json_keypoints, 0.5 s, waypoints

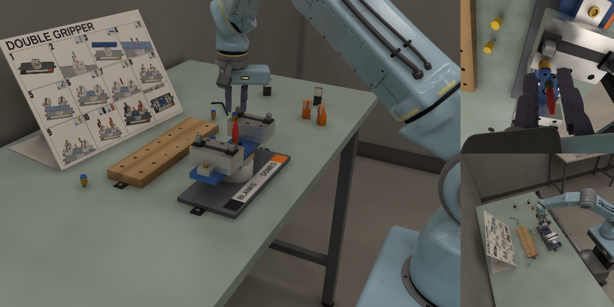R 570 -261 142, 0 0 -100, -86 -51 0, 19. Base. Camera 94 651 549, 41 -79 -45, -88 -47 2
{"arm": {"points": [569.9, -261.5, 261.8, 587.0, -251.1, 141.8, 553.0, -271.2, 141.8]}, "base": [0.0, 0.0, 0.000]}

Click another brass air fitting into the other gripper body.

{"arm": {"points": [615.7, -205.6, 261.8, 629.5, -187.7, 141.8, 601.8, -222.7, 141.7]}}
